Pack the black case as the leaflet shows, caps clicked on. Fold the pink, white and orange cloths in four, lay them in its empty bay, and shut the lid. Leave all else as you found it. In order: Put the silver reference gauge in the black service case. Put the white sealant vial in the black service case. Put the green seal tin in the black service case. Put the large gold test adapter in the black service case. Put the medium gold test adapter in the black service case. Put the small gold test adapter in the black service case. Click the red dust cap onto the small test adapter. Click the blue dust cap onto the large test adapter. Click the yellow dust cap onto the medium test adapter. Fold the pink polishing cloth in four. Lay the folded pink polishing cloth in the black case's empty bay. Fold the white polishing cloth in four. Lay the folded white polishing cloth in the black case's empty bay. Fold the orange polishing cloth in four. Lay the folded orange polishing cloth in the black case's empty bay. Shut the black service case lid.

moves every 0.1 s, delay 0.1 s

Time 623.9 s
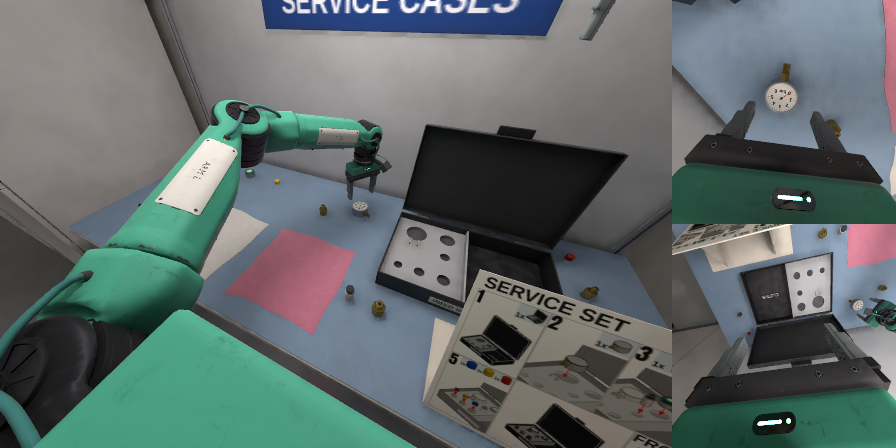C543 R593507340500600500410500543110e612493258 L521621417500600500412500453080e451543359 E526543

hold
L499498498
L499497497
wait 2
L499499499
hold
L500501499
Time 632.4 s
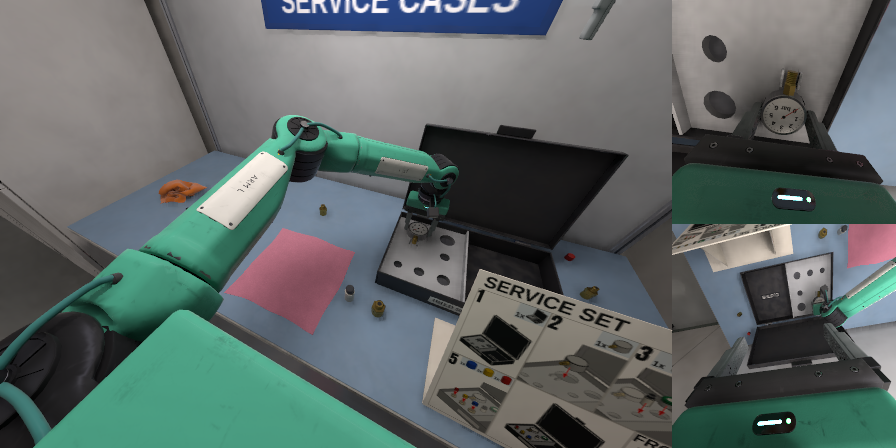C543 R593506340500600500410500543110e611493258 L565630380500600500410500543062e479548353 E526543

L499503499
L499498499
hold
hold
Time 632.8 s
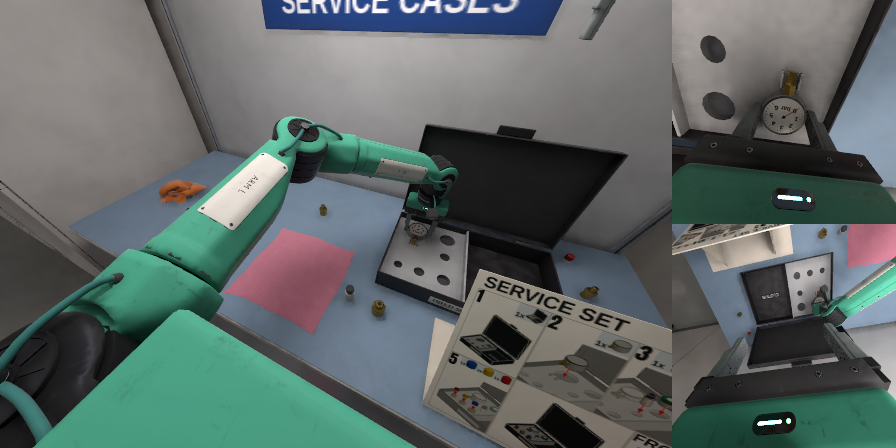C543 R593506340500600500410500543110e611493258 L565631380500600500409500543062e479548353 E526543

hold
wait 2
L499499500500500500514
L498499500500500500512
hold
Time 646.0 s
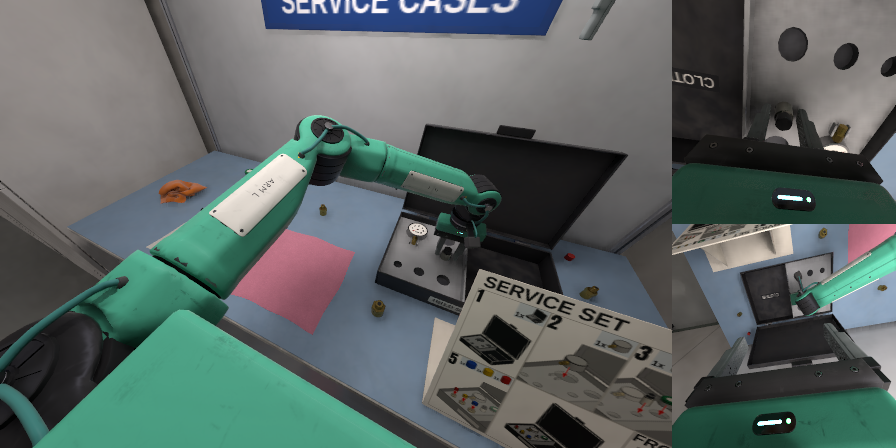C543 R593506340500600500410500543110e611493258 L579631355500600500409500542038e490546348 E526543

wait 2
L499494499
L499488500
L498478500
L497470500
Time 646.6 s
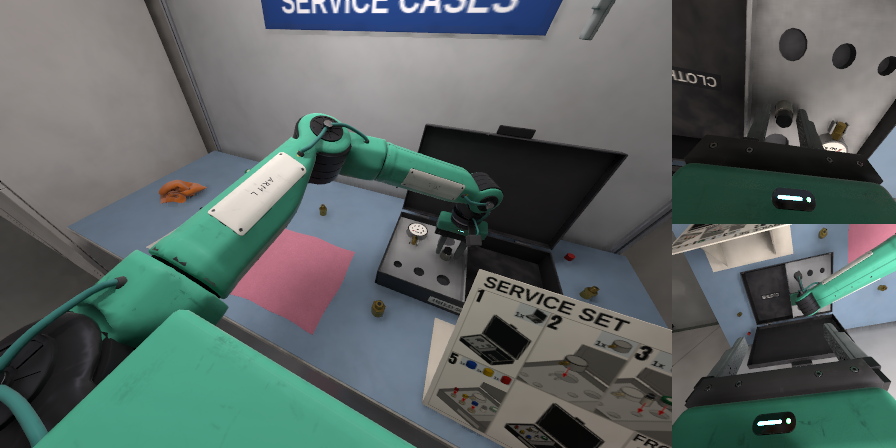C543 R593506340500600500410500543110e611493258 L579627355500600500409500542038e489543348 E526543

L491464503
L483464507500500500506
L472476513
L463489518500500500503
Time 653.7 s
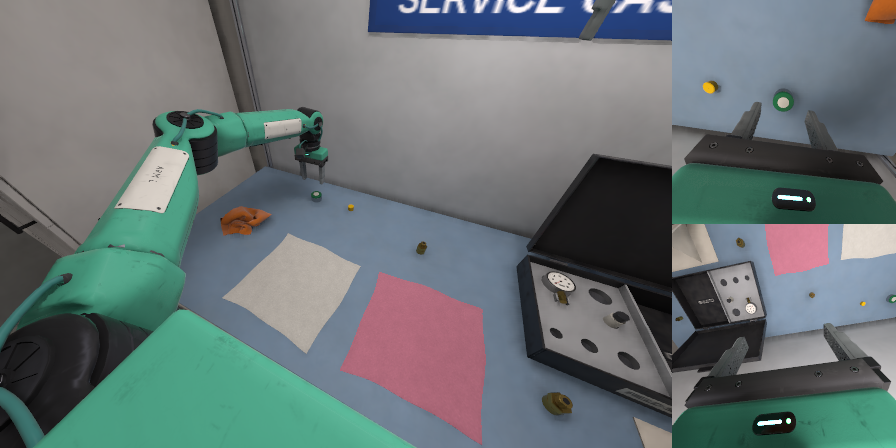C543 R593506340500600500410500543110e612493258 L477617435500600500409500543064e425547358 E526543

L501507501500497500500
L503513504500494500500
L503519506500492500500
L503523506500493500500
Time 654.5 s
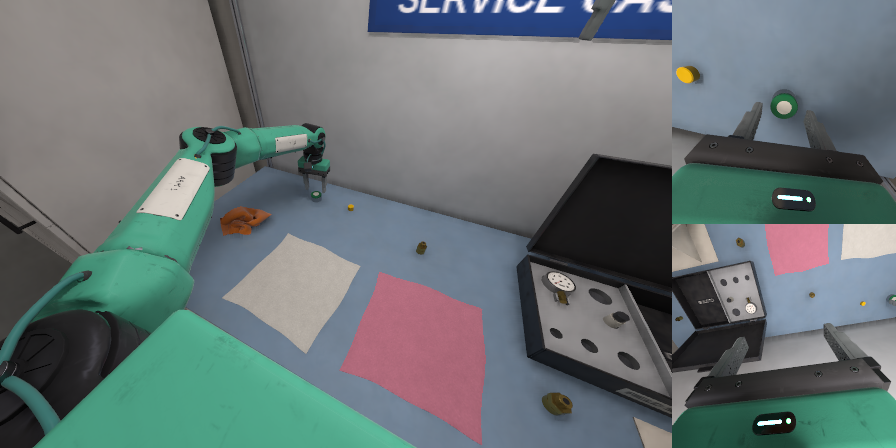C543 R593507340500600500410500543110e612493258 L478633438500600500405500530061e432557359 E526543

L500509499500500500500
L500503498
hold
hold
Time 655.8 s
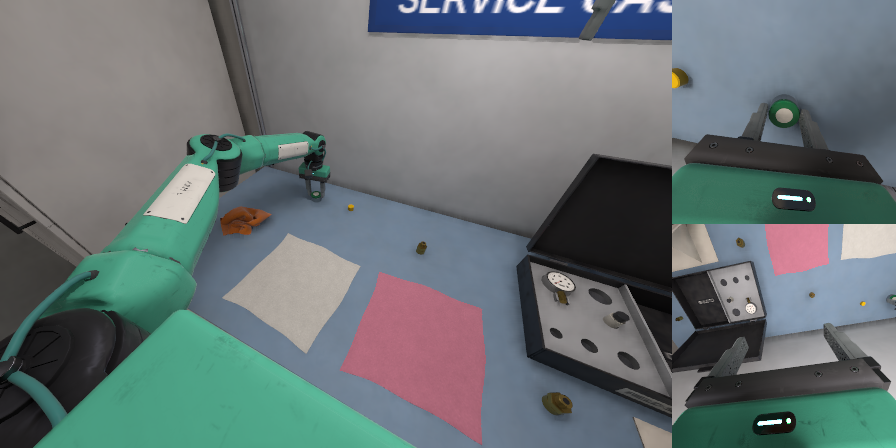C543 R593506340500600500410500543110e612493258 L478637438500600500405500530046e433558360 E526543

hold
L500499498500500500495
hold
L500499498500500500495
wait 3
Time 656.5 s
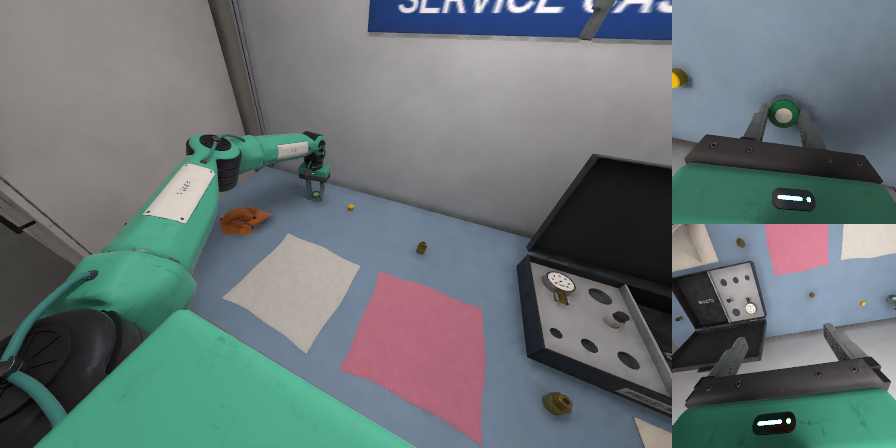C543 R593506340500600500410500543110e612493258 L478637439501600500405501530043e432558359 E526543

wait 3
L499495498
L499488498
L500476499
L502467497
L506461493
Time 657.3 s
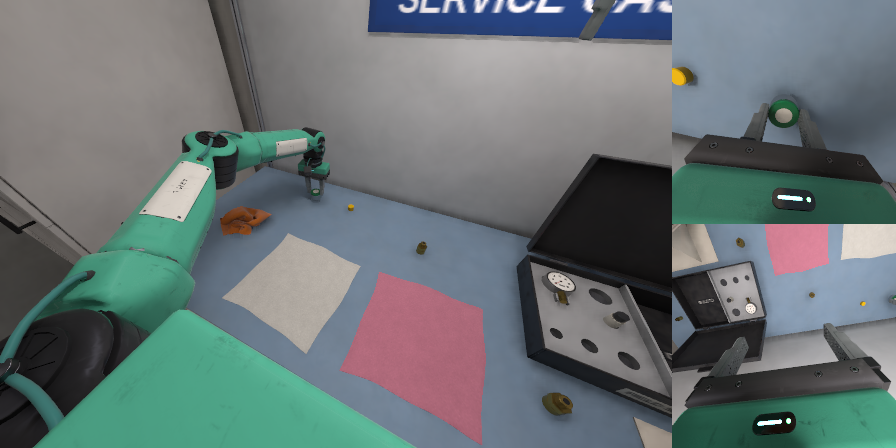C543 R593506340500600500410500543110e612493258 L478632438500600500405500530043e431556359 E526543

L512462487e500479498
L522471478e502480499
L529483471
L532491468
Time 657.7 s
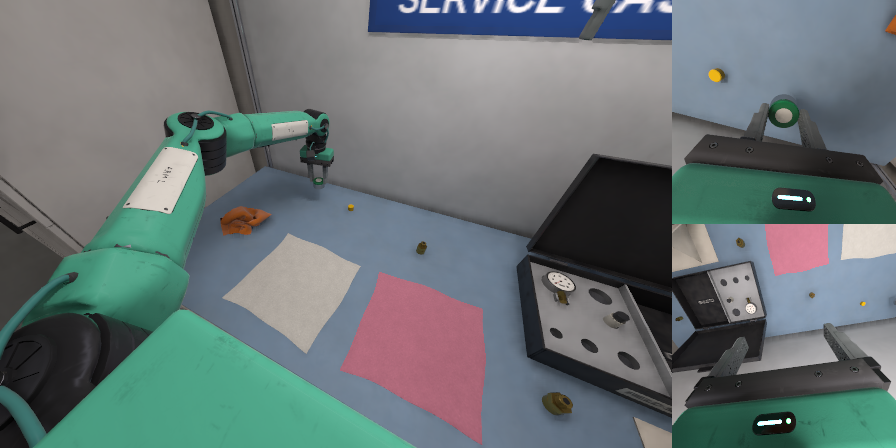C543 R593506340500600500410500543110e612493258 L484617433500600500405500530043e429546358 E526543

L533494467
L533494467
L533494467
L534495467
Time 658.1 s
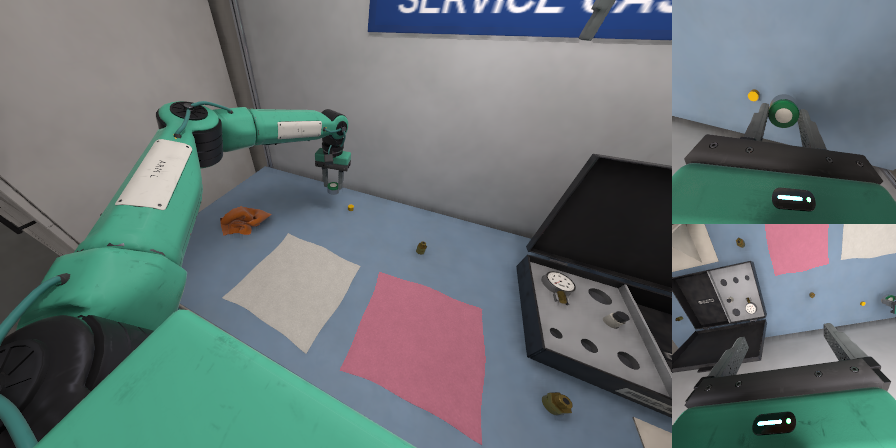C543 R593507340500600500410500543110e612493258 L499614418500600500405500530043e430541358 E526543

L534495467500500500500e517493501
L533494468e520491501
L533494468
L533495467
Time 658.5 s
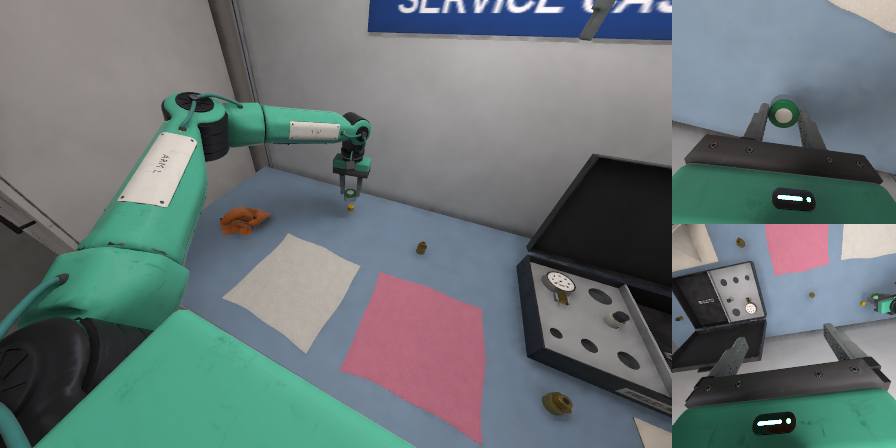C543 R593507340500600500410500543110e612493258 L514612404500600500404500530043e436537358 E526543

L532494468
L529494471
L525495475
L517497482
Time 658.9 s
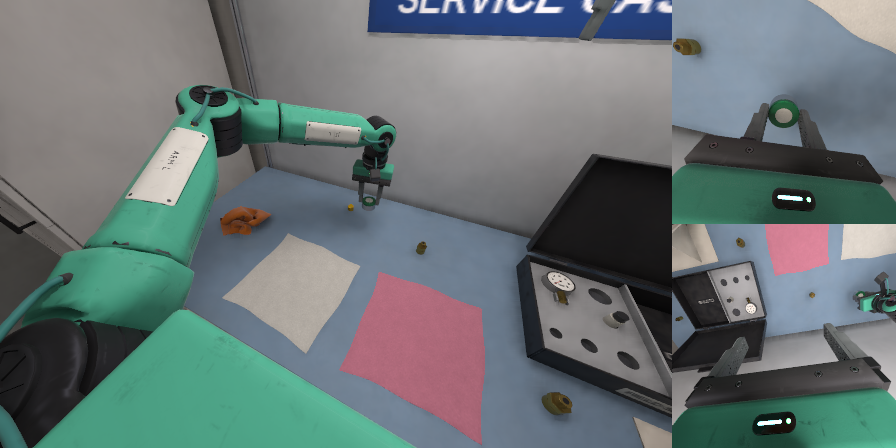C543 R593507340500600500410500543110e612493258 L528610391500600500404500530043e443536358 E526543

L510498488
hold
L501499498
hold
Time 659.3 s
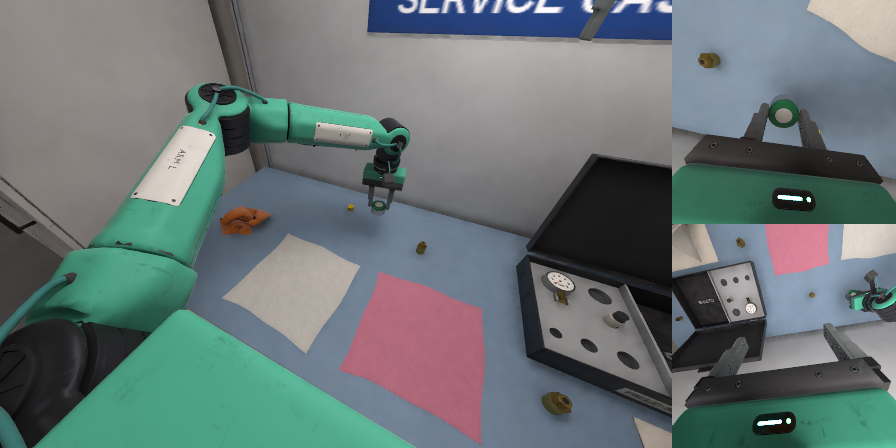C543 R593507340500600500410500543110e612493258 L532610387500600500405500530043e445535358 E526543

hold
hold
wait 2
L499499500e504497499
Le504497499
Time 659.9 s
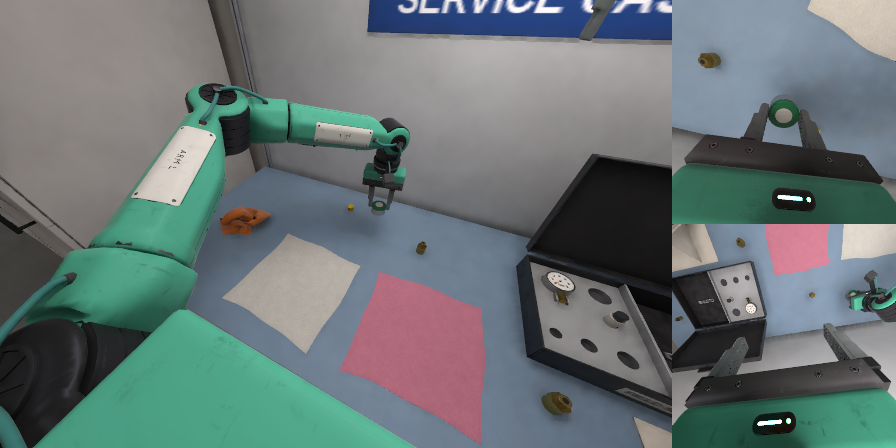C543 R593507340500600500410500543110e612493258 L532610387500600500405500530043e445535358 E526543

hold
hold
hold
B500495500
B500486500
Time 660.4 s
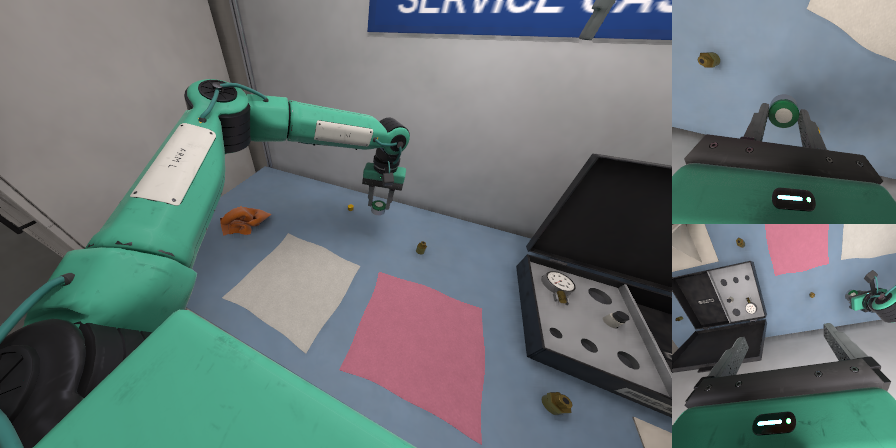C543 R593506340500600500410500543110e612493258 L532610387500600500405500530043e445534357 E526543

B500476500
B501467500
L503498497 B501459500
B501451499
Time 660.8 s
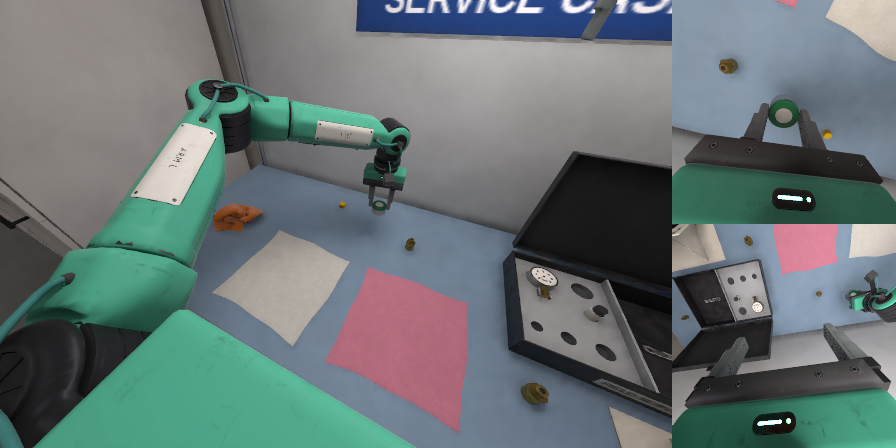C543 R594506340500600500410500543110e613493257 L532610387500600500405500530043e446534357 E526543

B500445499
B501440500
B501436500
B501433499
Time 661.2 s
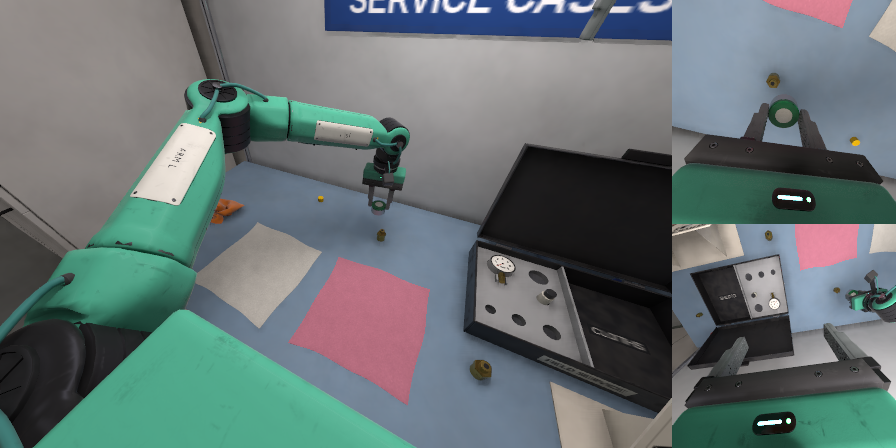C543 R593506340500600500410500543110e612493258 L532610387500600500405500530043e446534357 E526543

B501433499
B501433500
B500435500
B500438499
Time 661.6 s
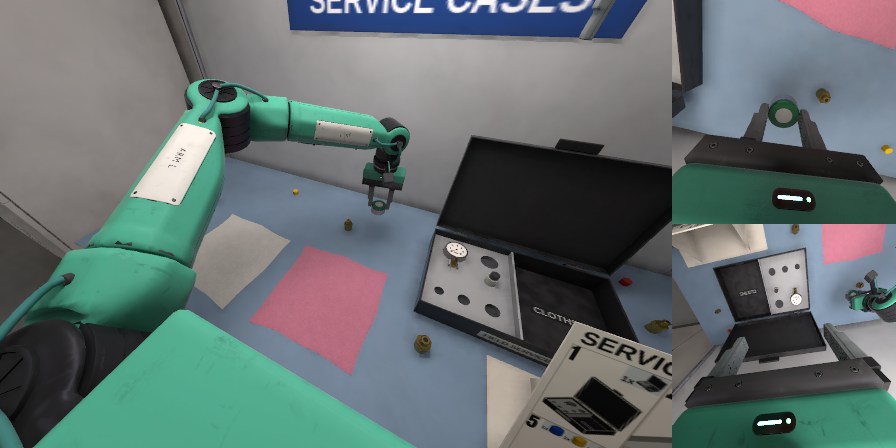C543 R593507340500600500410500543110e611493258 L532610387500600500404500530043e445534357 E526543

B501443499
B501449500
B501457500
B501465499
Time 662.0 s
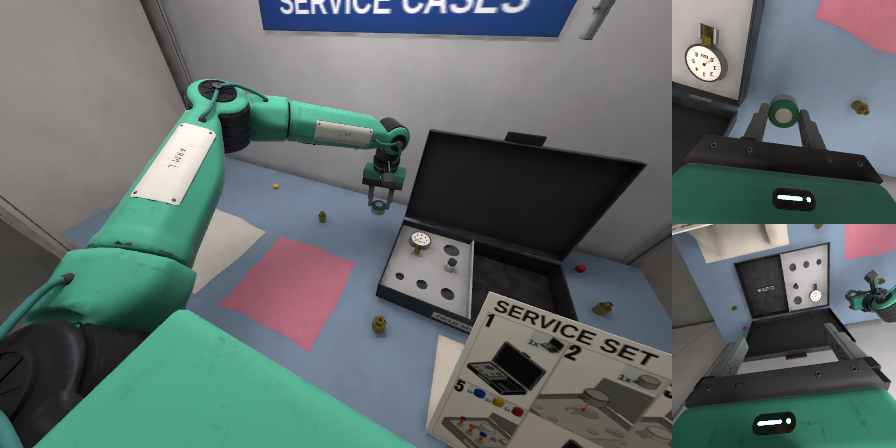C543 R593507340499600500410499543110e611493258 L531610388499600500404499530043e444534358 E526543

B500474499
B500483500
hold
hold
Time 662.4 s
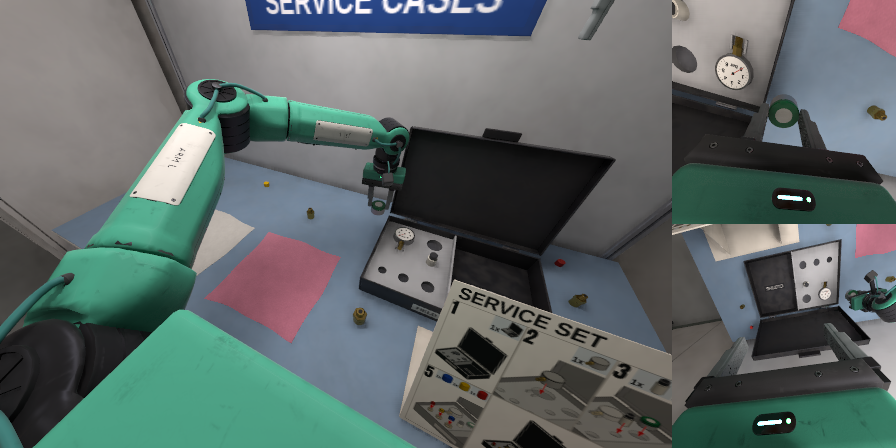C543 R593506340499600500410499543110e611493259 L531610388499600500404499530043e444534358 E526543

hold
hold
hold
hold
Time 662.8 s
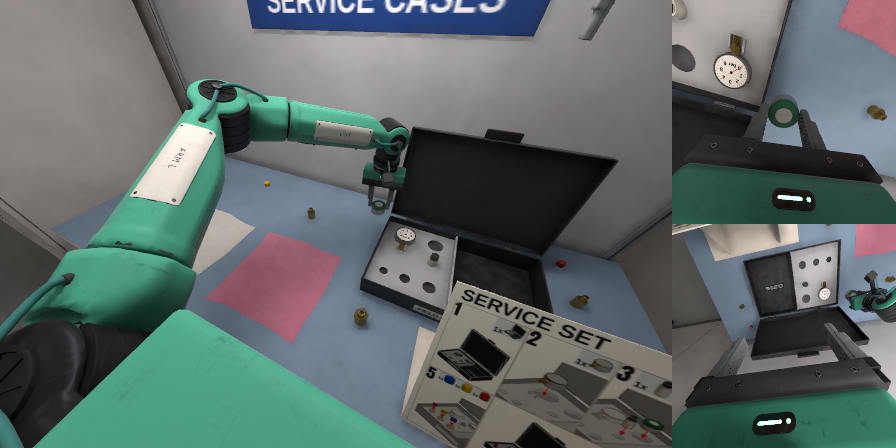C543 R593506340500600500410500543110e612493258 L532610387500600500404500530043e446534357 E526543

hold
hold
hold
hold
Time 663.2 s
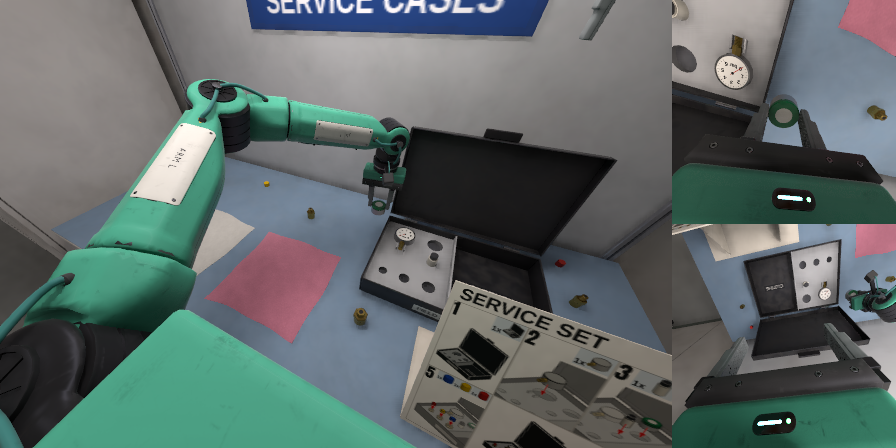C543 R593506340500600500410500543110e612493258 L532610387500600500405500530043e446534357 E526543

L504499497
L509500494
L518500490
L526501486500501500500
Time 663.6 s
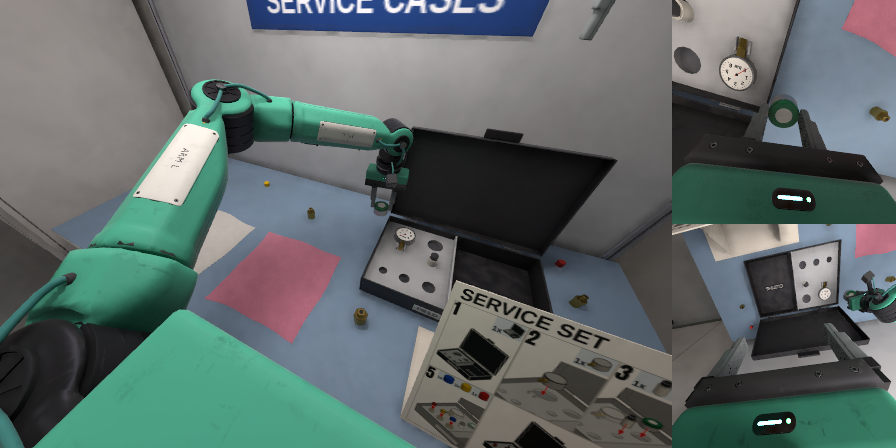C543 R593506340500600500410500543110e612493258 L536610386500600500404500530043e449534357 E526543

L533502483
L537502481500501500500
L539501480e537503494
L538501480501501499500e538503493
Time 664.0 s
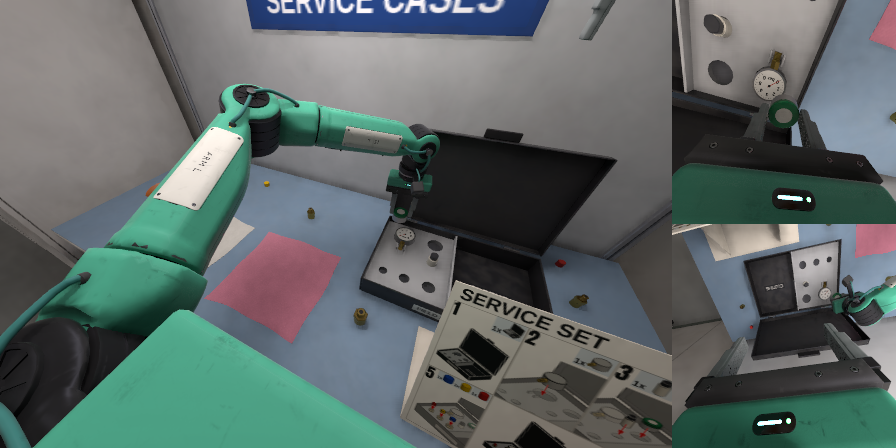C543 R593506340500600500410500543110e612493258 L550611379499600500405499531043e459536356 E526543

L538502481501502499500e537506492
L537503481e538509491
L537504481500501500500e538511489
L535507482e536513488
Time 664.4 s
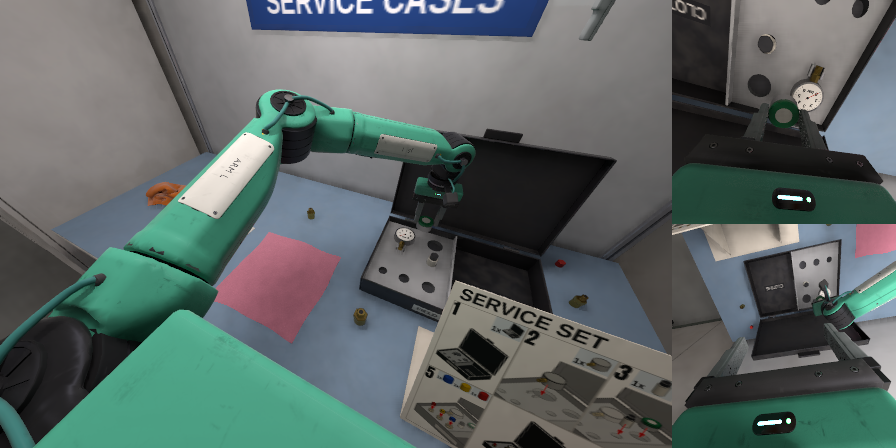C543 R593507340500600500410500543110e612493258 L569613370499600500406500533043e479538352 E526543

L523516488500501499500e526514492
L510523494
L502520498
L499513499
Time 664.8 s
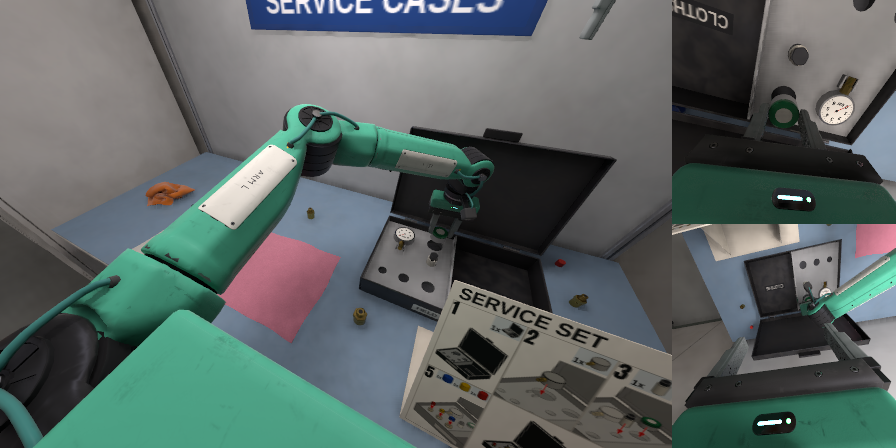C543 R593506340500600500410500543110e611492258 L576622367500600500406500534043e486543350 E526543

L498505500
hold
L499499499
hold
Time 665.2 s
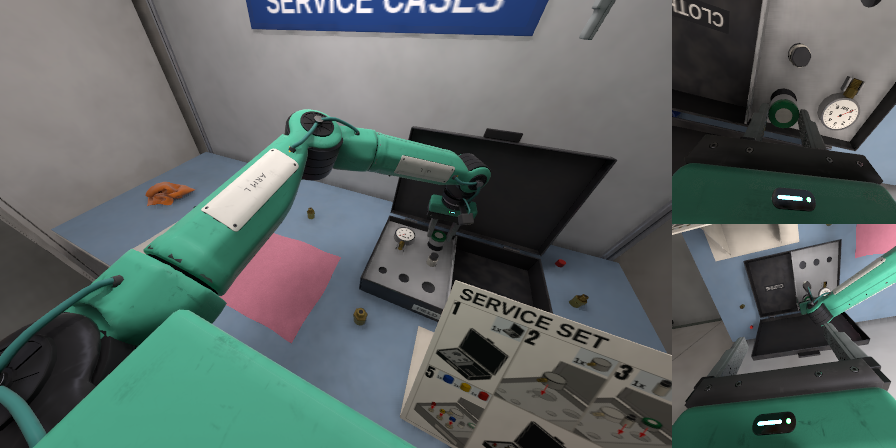C543 R593506340500600500410500543110e611493258 L576623367500600500406500534043e486544350 E526543

hold
L499501499
L499503498
L499504498
L499504499
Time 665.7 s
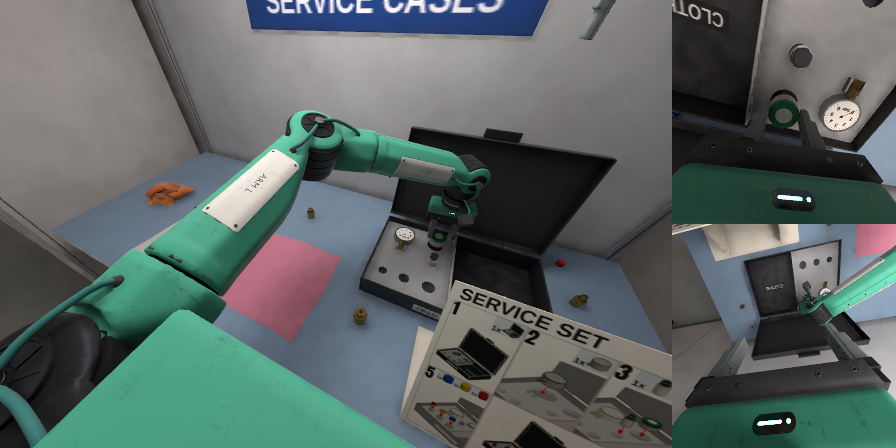C543 R593506340500600500410500543110e611493258 L576625366500600500406500534043e486545350 E526543

L499504499
L498504499
L498503499
L499503500
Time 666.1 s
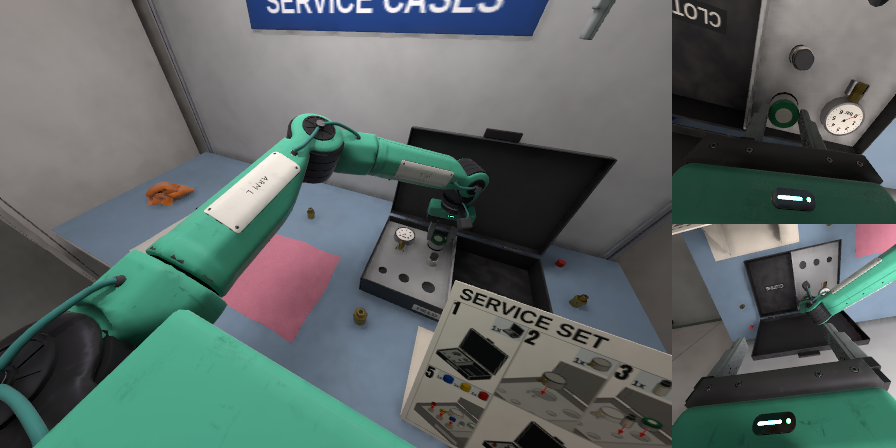C543 R593506340500600500410500543110e611493258 L576627366500600500406500534043e487546350 E526543

L499504500
L499504499
L499504499
L499504499
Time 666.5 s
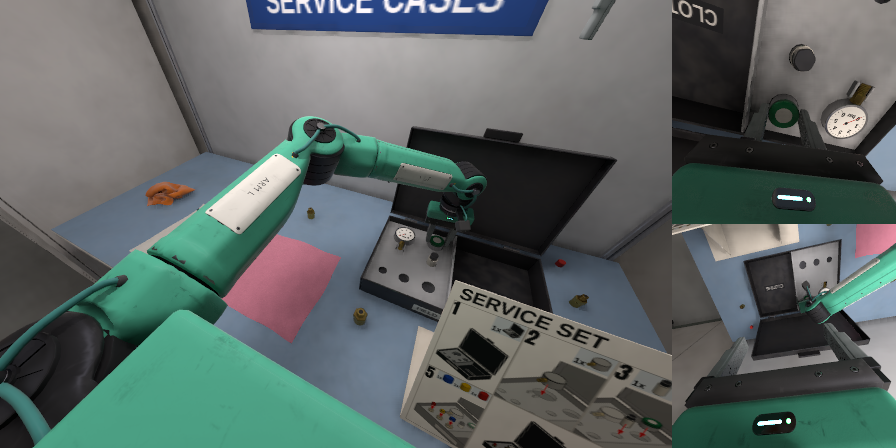C543 R593506340500600500410500543110e611493258 L576629366500600500406500534043e487547350 E526543

L499504499
L499504499
L499504499
L499499499
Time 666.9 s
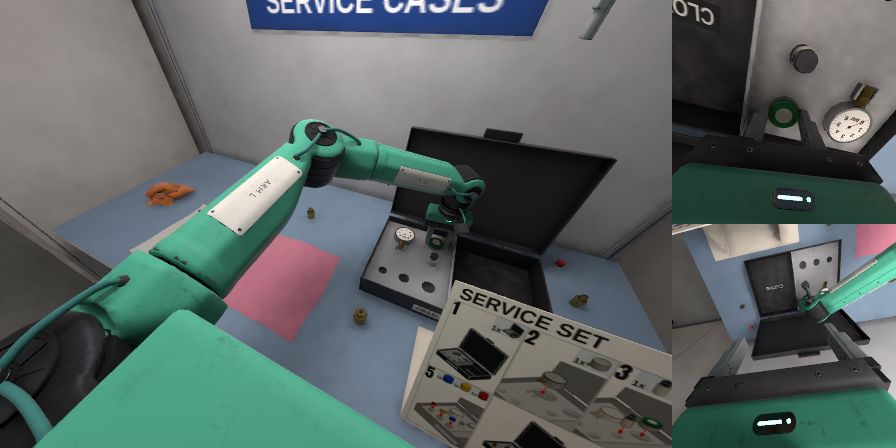C543 R593506340500600500410500543110e611493258 L576631366500600500406500534043e487548350 E526543

hold
hold
hold
hold
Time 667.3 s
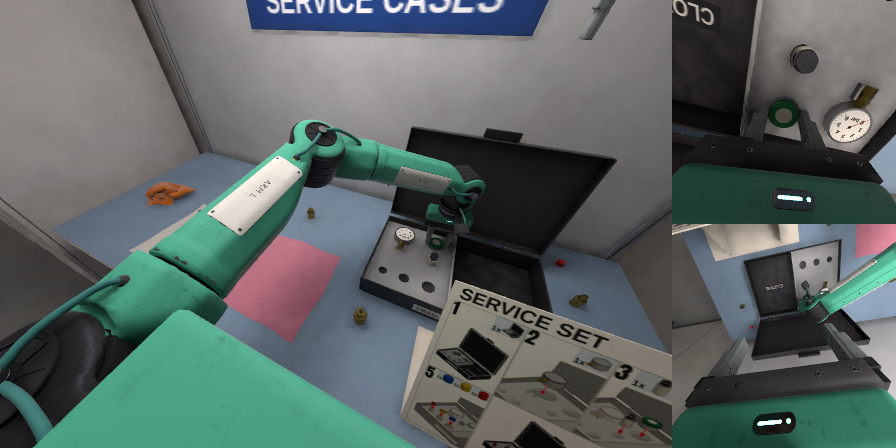C543 R593506340500600500410500543110e611493258 L576631366500600500406500534043e487548350 E526543

hold
L499499499500500500514
L499499499500500500510
hold
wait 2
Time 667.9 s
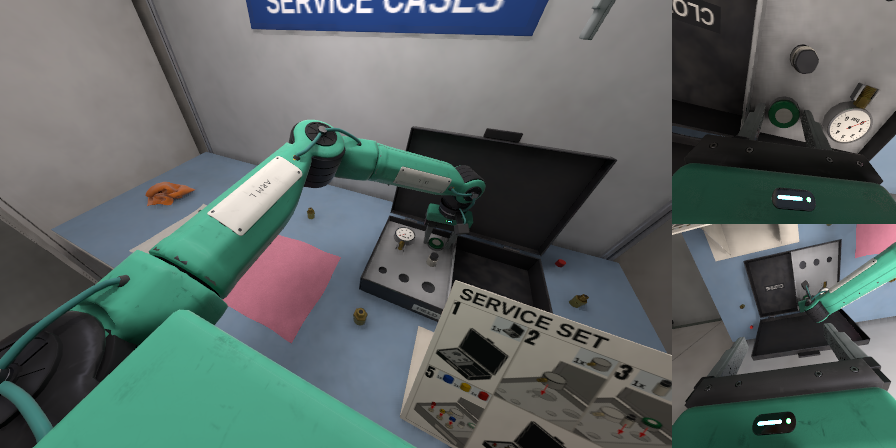C543 R593506340500600500410500543110e611493258 L576631366500600500406500534053e487548350 E526543

hold
L499494500
L499487500
L498477499
L497469498
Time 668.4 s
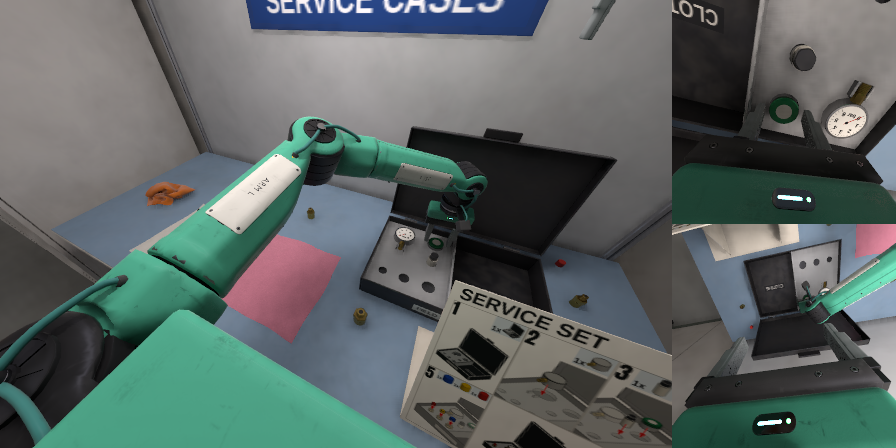C543 R593506340500600500410500543110e611493258 L576626366500600500406500534053e486546350 E526543

L492462496
L484463492500501500500
L473473486500503500500
L463486481500504500500e466482508
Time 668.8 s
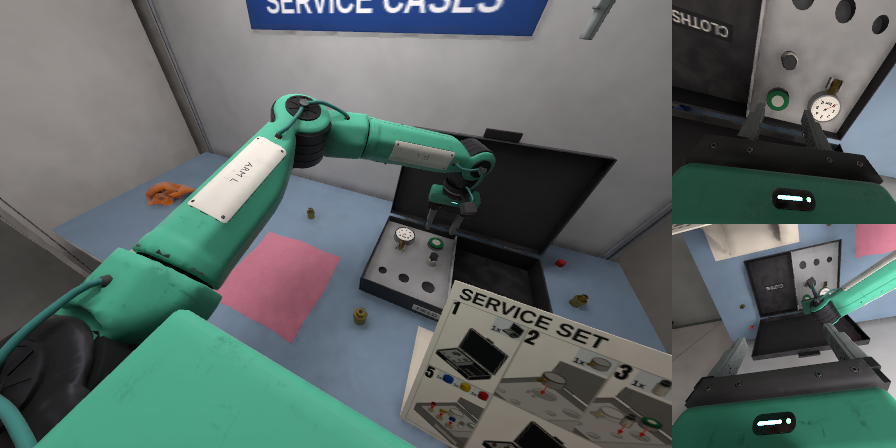C543 R593506340500600500410499543110e611493258 L569611363500600500407500536053e478536352 E526543

L459494478500504500500e464486508
L458497478499504500500e464489507
L459499478499504501500
L459500477500504501500
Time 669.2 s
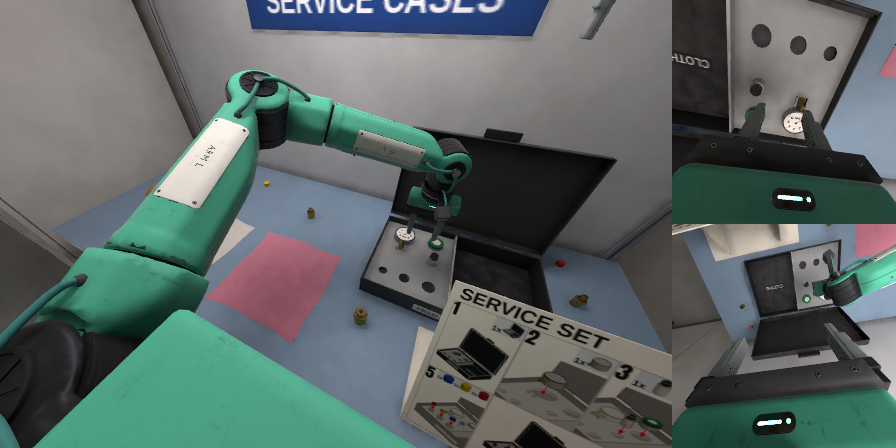C543 R593506340500600500410500543110e612493258 L552610354500600500409500542053e461529354 E526543

L460501474500504500500
L462502472499503500500
L465504469499502501500
L469506467e481497500
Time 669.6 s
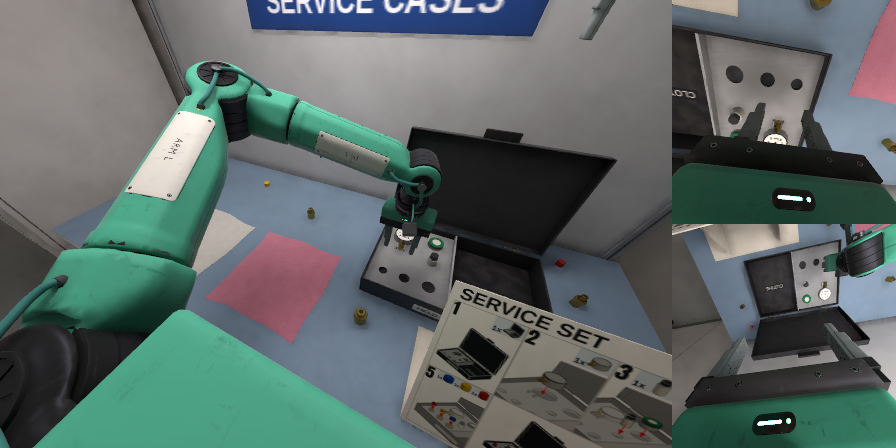C543 R593506340500600500410500543110e612493258 L535611342500600500411500546053e447527355 E526543

L471508465500501500500e485496499
L472509464e487498499
L472509464499501501500e489501500
L473508464499501501500e492500500
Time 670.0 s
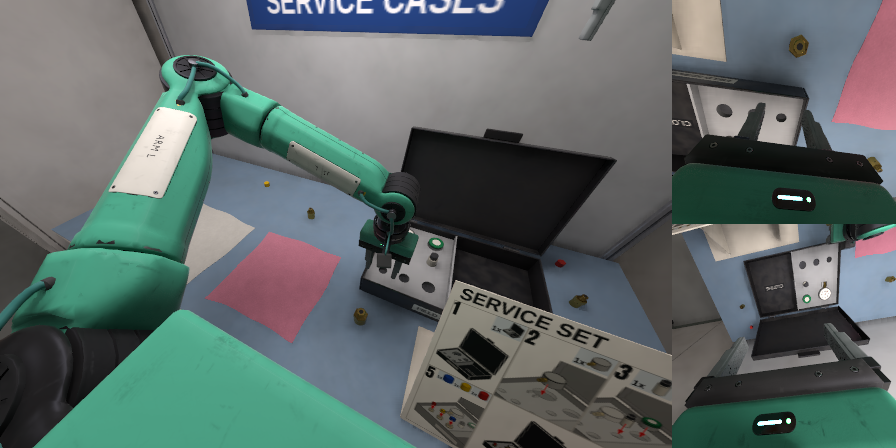C543 R593506340500600500410500543110e612493258 L523615326500600500412500547053e441526355 E526543

L476508467500501500500e494500500
L479507472500501500500e496501500
L485504480e498501500
L491502487
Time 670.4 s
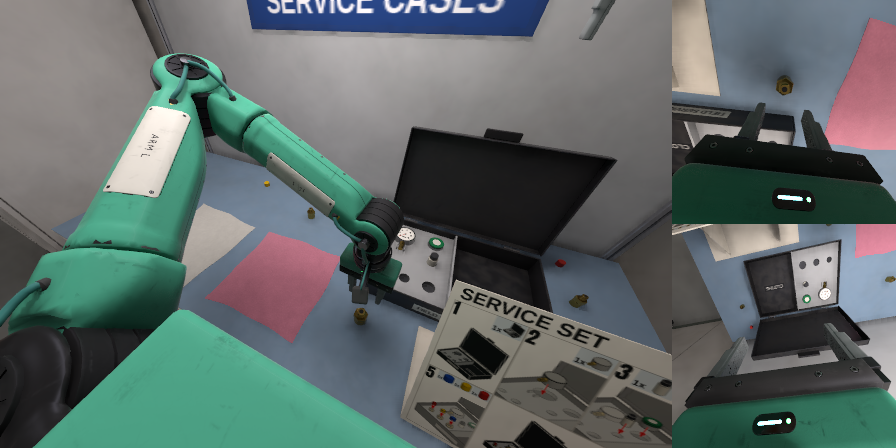C543 R593506340500600500410500543110e612493258 L514618315500600501412500548053e439525355 E526543

L496501493
hold
hold
L500503499
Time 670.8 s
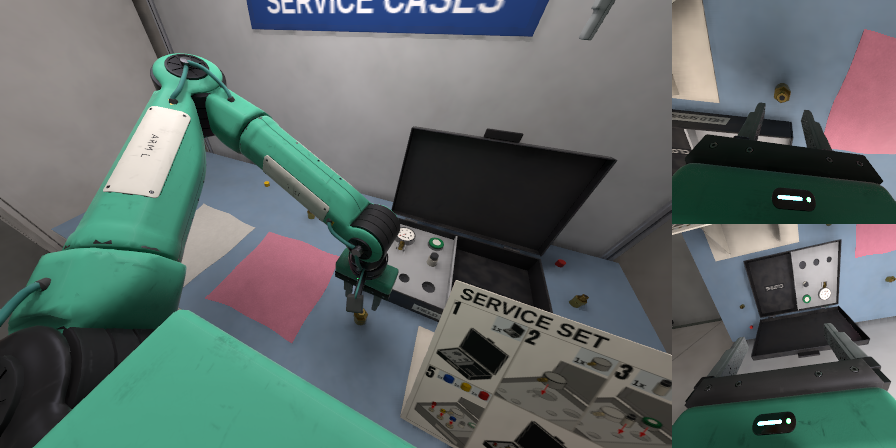C543 R593506340500600500410500543110e612493258 L513618313500600500412500548053e439525354 E526543

L500507499
L500513498
L501518497
L501522498
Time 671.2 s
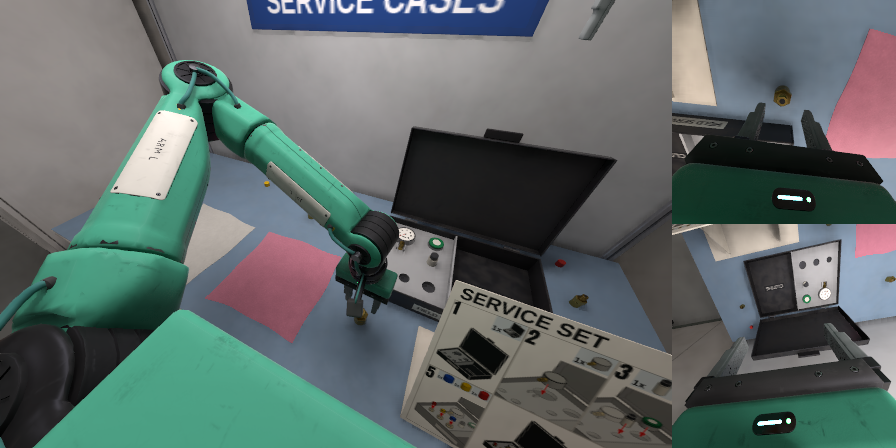C543 R593506340500600500410500543110e612493258 L513624313500600500412500548053e441529356 E526543

L501523499500499500496
L500523499e508514504
L500521498500500499496e507512503
L499515498
